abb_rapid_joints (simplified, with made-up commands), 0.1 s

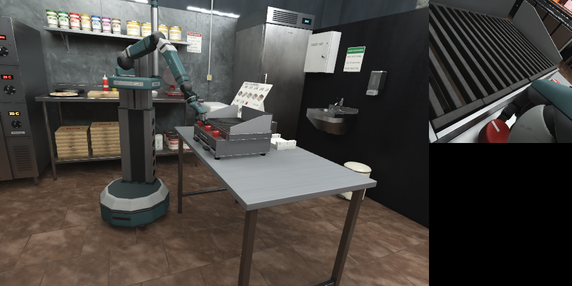R joints -62 60 85 0 15, 345 585 909, -16 4 -99, 64 76 -7, 24, tips 15 20 124, 15 74 125, 7 44 74. Torso joints 774. Base. Camera 1736 744 1205, -96 -5 -29, -7 100 6
MoveAbsJ [-61.9,60.5,85.3,0.3,15.2], v10, fine, tool0;
g_MoveTo 24.1;
Set_thumb [14.8,19.6,124.0];
Set_index [15.1,73.6,125.2];
Set_middle [6.7,43.8,73.5];
Set_torso [774.2];
Set_base [0.0,0.0,0.0];

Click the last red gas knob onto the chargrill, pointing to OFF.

MoveAbsJ [-61.9,59.7,85.7,0.7,15.2], v50, fine, tool0;
g_MoveTo 18.6;
Set_thumb [14.8,23.6,124.0];
Set_index [15.1,69.6,125.2];
Set_middle [6.7,43.9,73.7];
